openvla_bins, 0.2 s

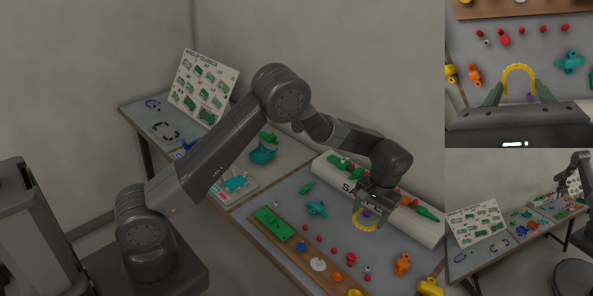R 434 205 915, 2 79 61, -63 -46 62, 68. Base. Camera 815, -1 -80 -61

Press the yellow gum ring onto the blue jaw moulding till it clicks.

94 107 146 127 92 100 134 128 128 128
